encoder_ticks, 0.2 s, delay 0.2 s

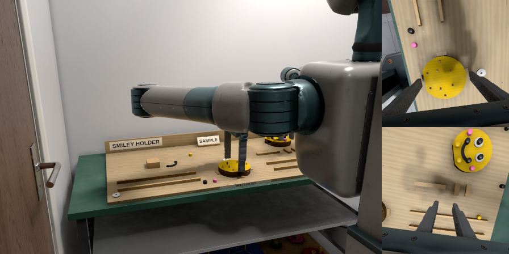R joints 96 39 -98 112 93 -84 -103, 561 -179 919, 0 0 -100, -9 -100 0, 38. L joints 85 31 -92 119 84 -88 -7, 500 101 871, 0 0 -100, 100 -9 0, 128. Torso joints 665. Base. Camera -504 631 1334, 91 -32 -28, -34 -94 -1
3140,2496,932,3318,3101,1090,874,38,3017,2406,1000,3403,3004,1045,1967,128,665,0,0,2048

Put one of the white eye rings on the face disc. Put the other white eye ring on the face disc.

3130,2340,944,3226,3108,1090,938,38,3031,2445,1013,3427,3022,1038,1968,128,666,0,0,2048
